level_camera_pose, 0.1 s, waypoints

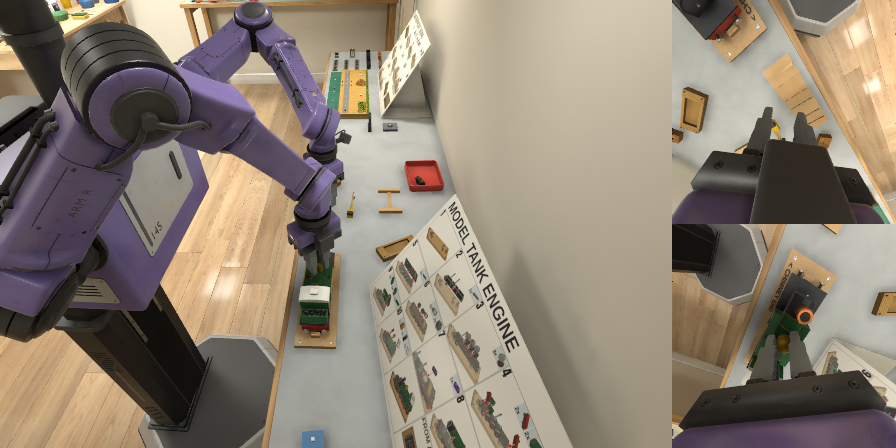R -58 603 515, 0 100 -1, 82 1 57, 19. L -47 604 731, 0 100 0, -66 0 75, 33. Base. Camera 701, -2 69 73, 100 3 0
R485651379500600499582501557019 L488651433500600500434500575033 B500500500

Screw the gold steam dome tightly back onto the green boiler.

R485651379500600499533501594029 B501500500
